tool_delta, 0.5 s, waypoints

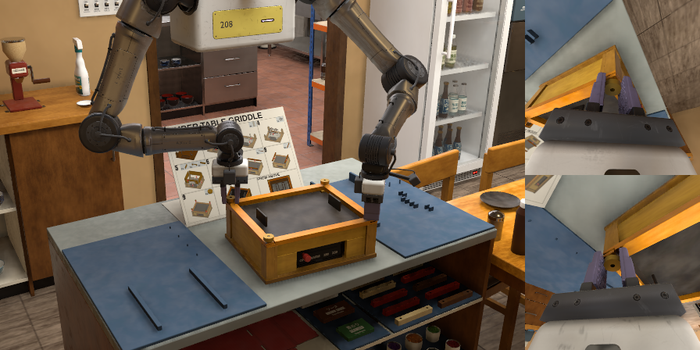R -87 716 1566, 0 100 1, 100 0 1, 23. L 282 715 1468, 0 100 0, -23 0 -97, 23. Base. Camera 846, 0 38 92, 100 0 0

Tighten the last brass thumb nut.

R497499500500499618477 L499499501501499628477 B500500500
